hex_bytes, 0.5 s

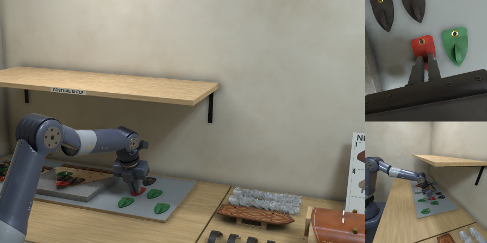R -145 654 1564, 11 91 39, 96 0 -27, 10. Base. Camera 684, 1 25 97, 100 -3 0

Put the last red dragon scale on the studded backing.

8667597257FF7EB7F0FFF800800800
